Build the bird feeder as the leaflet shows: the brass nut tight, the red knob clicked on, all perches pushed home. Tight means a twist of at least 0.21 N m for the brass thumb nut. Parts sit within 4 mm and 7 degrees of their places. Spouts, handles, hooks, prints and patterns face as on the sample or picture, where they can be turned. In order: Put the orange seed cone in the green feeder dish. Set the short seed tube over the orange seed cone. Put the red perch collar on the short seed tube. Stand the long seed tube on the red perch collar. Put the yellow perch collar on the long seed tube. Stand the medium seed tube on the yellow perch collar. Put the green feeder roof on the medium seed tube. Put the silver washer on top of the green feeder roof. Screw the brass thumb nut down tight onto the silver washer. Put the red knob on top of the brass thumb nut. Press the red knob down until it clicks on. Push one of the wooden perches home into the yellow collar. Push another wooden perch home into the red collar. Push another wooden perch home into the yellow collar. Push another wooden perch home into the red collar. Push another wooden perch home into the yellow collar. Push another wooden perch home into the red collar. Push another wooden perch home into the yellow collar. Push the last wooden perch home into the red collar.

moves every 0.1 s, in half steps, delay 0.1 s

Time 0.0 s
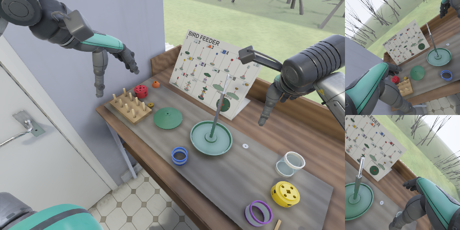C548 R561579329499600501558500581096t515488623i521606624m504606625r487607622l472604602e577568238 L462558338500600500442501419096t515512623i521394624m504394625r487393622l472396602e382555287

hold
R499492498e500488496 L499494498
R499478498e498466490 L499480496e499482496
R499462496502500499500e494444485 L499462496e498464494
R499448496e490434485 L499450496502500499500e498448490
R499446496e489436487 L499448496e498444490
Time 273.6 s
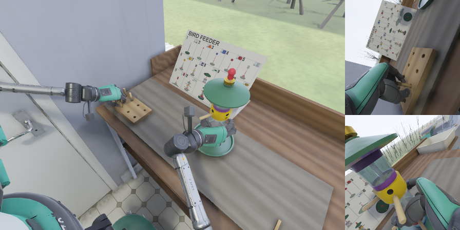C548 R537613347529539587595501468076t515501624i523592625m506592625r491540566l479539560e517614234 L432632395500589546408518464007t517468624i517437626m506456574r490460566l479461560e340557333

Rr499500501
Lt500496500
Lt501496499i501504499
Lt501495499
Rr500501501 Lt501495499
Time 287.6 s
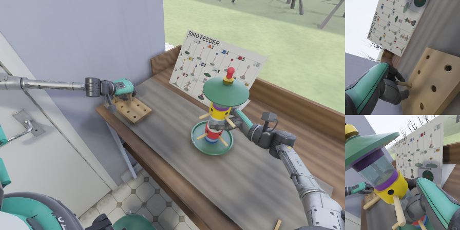C548 R533613348411539523525500597043t515518624i523574625m507578625r490543556l478541551e539563244 L442632406492589545416519448010t515471625i516436625m506456574r490460566l479461560e351564342

Lm500501500
Lt502499501i501501500
Lt502497500
Lt502496500
Lt502494499i501502500
Lt501495499
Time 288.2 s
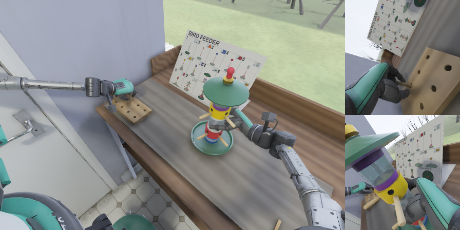C548 R533613348411539523525500597043t515518624i523574625m507578625r490543556l478541551e539563244 L442632406492589545416519448007t517469625i517437625m506457574r490460566l479461560e351564342

Lt501495499
Lt501495499i501502500
Li501502500
Lt501496500i501502500
Li501503499
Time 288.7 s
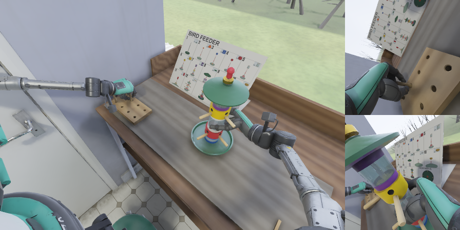C548 R533613348411539523525500597043t515518624i523574625m507578625r490543556l478541551e539563244 L442632406492589545416519448000t518462624i518439626m506457574r490460566l479461560e351564342

Lt501496499
Lt501494498
hold
hold
Li500504499
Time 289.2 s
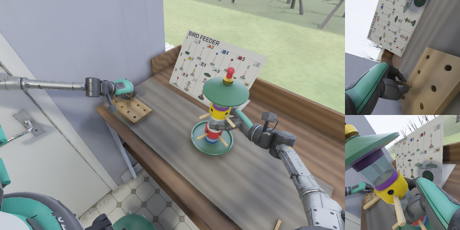C548 R533613348411539523525500597043t515518624i523574625m507578625r490543556l478541551e539563244 L442632406492589545416519448000t519460624i519438626m506457574r490460566l479461560e351564342

L501500499
hold
hold
L501494499
L501486499
L501472499t502496499
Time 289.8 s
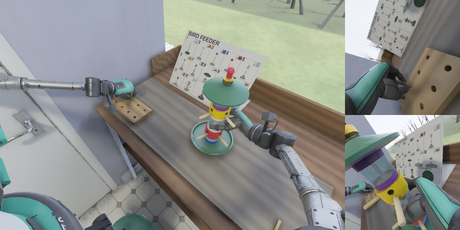C548 R533613348411539523525500597043t515518624i523574625m507578625r490543556l478541551e539563244 L442632406492589545416519449000t519460624i519438626m506457574r490460566l479461560e351564342

L501462499t503496499
L501452499
L506450497496500498500
L522452494489500494500t500496499
L537458488481500491500t498496499
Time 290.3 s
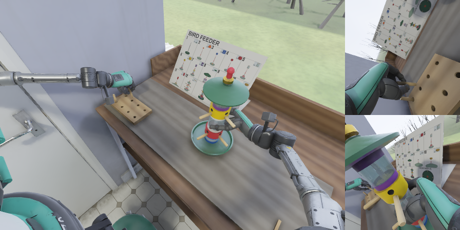C548 R533613348411539523525500597043t515518624i523574625m507578625r490543556l478541551e539563244 L443621405493590543417518448000t521460624i519438626m506457574r490460566l479461560e349562341

L558464480471500486500
L572472475461502481500
L583476473456502478500
L586478473456502478500e550508531
L586478470454502477500
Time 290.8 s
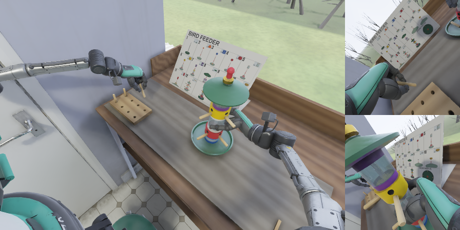C548 R533613348411539523525500597043t515518624i523574625m507578625r490543556l478541551e539563244 L461614398509599512419514444000t520460624i519438626m506457574r490460566l479461560e357565347

L586478470454500477500
L586480470454500477500
L586480470454502477500
L586482470454502477500
L586484470454500477500
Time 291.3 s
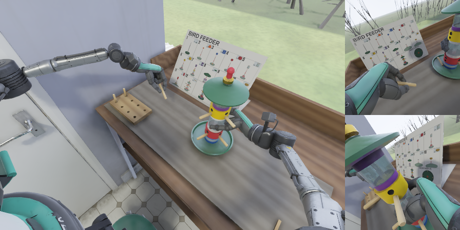C548 R533613348411539523525500597043t515518624i523574625m507578625r490543556l478541551e539563244 L485608389529591472420507440000t519460624i519438626m506457574r490460566l479461560e372568353

L586484470454500477500
L586484470454502477500
L586484470456502478500e573528503
L585486469456500478500e572528499
L582486466459500478500
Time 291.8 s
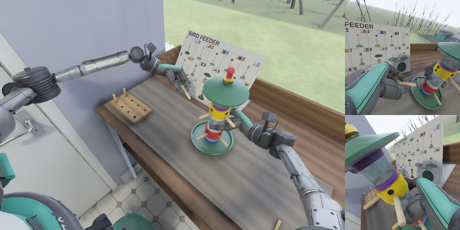C548 R533613348411539523525500597043t515518624i523574625m507578625r490543556l478541551e539563244 L508603380545564438420498440000t519460624i519438626m506457574r490460566l479461560e391576356

L575488464464500481500
L560492465474500486500
L543494467483498491500
L524498476490498495500
L511498482
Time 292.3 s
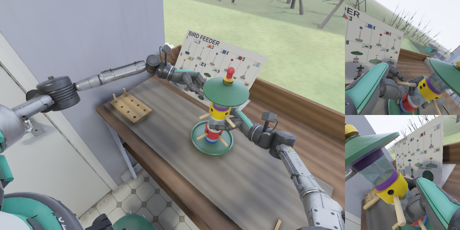C548 R533613348411539523525500597043t515518624i523574625m507578625r490543556l478541551e539563244 L525600371552540425419494441000t519460624i519438626m506457574r490460566l479461560e405583353

L505500490
L502500496
hold
hold
L500500497501508499500
L502500493503516500500
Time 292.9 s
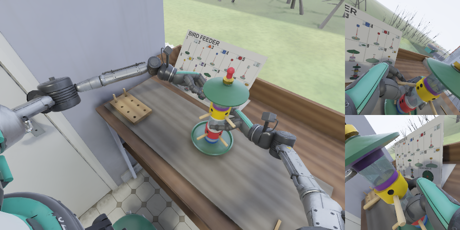C548 R533613348411539523525500597043t515518624i523574625m507578625r490543556l478541551e539563244 L526600369552539424419494441000t519460624i519438626m506457574r490460566l479461560e405583353

L506502486501516501500
L509500483501512501500
L508500485
L505498490501502499500
Lt501496499
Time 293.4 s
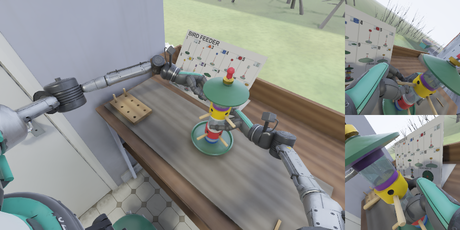C548 R533613348411539523525500597043t515518624i523574625m507578625r490543556l478541551e539563244 L526601366544540420414494450000t519460624i519438626m506457574r490460566l479461560e411583352

Lt502496499i500503499
L505500493
hold
hold
hold
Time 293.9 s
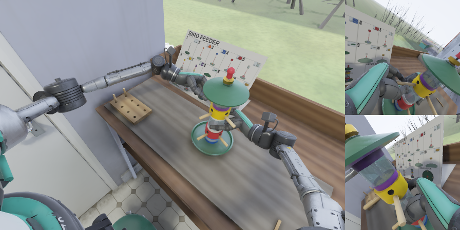C548 R533613348411539523525500597043t515518624i523574625m507578625r490543556l478541551e539563243 L527601366544541420413495450000t520460624i519438625m506457574r490460566l479461560e411584352

R500504500 L505500490501500501500
R500504503 L508500488503500503500
R498504504 L509500486
R497504508 L511500482t500496499
R494504511 L512502478
